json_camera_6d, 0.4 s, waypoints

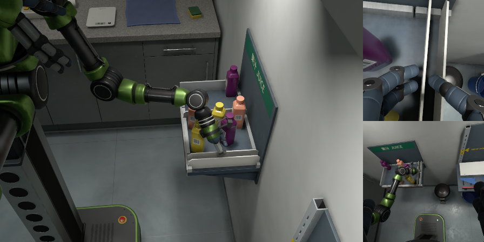R -234 -165 685, 61 32 72, 20 82 -54, 126, tips 0 -75 146, 12 74 147, -12 74 147. L 162 105 1395, 44 59 68, 7 73 -68, 13, tips 0 15 145, 12 -14 147, -12 -14 147. Base. Camera 2090, 0 -69 -73
{"right": {"position": [-0.234, -0.165, 0.685], "rotation": [0.765, -0.472, -0.438, 0.198, 0.820, -0.537], "gripper": 0.126, "thumb": [0.000, -0.075, 0.146], "index": [0.012, 0.074, 0.147], "middle": [-0.012, 0.074, 0.147]}, "left": {"position": [0.162, 0.105, 1.395], "rotation": [0.895, -0.349, -0.277, 0.074, 0.729, -0.680], "gripper": 0.013, "thumb": [0.000, 0.015, 0.145], "index": [0.012, -0.014, 0.147], "middle": [-0.012, -0.014, 0.147]}, "base": [0.000, 0.000, 0.000]}

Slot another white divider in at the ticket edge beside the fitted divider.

{"right": {"position": [-0.234, -0.165, 0.685], "rotation": [0.765, -0.473, -0.438, 0.199, 0.819, -0.538], "gripper": 0.126, "thumb": [0.000, -0.075, 0.146], "index": [0.012, 0.074, 0.147], "middle": [-0.012, 0.074, 0.147]}, "left": {"position": [0.163, 0.123, 1.413], "rotation": [0.896, -0.351, -0.273, 0.074, 0.724, -0.686], "gripper": 0.013, "thumb": [0.000, 0.016, 0.145], "index": [0.012, -0.015, 0.146], "middle": [-0.012, -0.015, 0.147]}, "base": [0.000, 0.000, 0.000]}
